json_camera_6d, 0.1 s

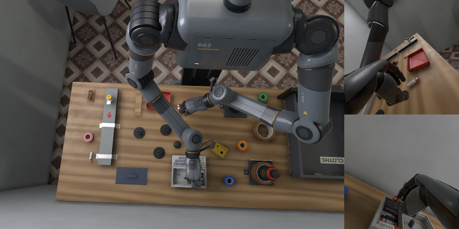R 115 311 1023, 12 71 69, -14 70 -70, 8, tips 17 33 124, 24 58 124, 6 58 124, -14 43 56. L 76 -29 1100, -18 27 95, 95 -19 23, 24, tips 17 -26 123, 25 -67 125, 6 -67 124, -13 -40 67. Base. Camera 1129, 0 -22 -97
{"right": {"position": [0.115, 0.311, 1.023], "rotation": [0.983, 0.009, -0.182, -0.135, 0.702, -0.699], "gripper": 0.008, "thumb": [0.017, 0.033, 0.124], "index": [0.024, 0.058, 0.124], "middle": [0.006, 0.058, 0.124], "ring": [-0.014, 0.043, 0.056]}, "left": {"position": [0.076, -0.029, 1.100], "rotation": [-0.243, -0.945, 0.220, 0.954, -0.192, 0.232], "gripper": 0.024, "thumb": [0.017, -0.026, 0.123], "index": [0.025, -0.067, 0.125], "middle": [0.006, -0.067, 0.124], "ring": [-0.013, -0.040, 0.067]}, "base": [0.000, 0.000, 0.000]}

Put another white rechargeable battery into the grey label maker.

{"right": {"position": [0.116, 0.311, 1.024], "rotation": [0.983, 0.009, -0.182, -0.135, 0.702, -0.699], "gripper": 0.000, "thumb": [0.020, 0.052, 0.117], "index": [0.023, 0.049, 0.121], "middle": [0.006, 0.050, 0.121], "ring": [-0.013, 0.043, 0.056]}, "left": {"position": [0.076, -0.030, 1.100], "rotation": [-0.243, -0.945, 0.220, 0.954, -0.192, 0.232], "gripper": 0.024, "thumb": [0.017, -0.026, 0.123], "index": [0.025, -0.067, 0.125], "middle": [0.006, -0.067, 0.124], "ring": [-0.013, -0.040, 0.067]}, "base": [0.000, 0.000, 0.000]}
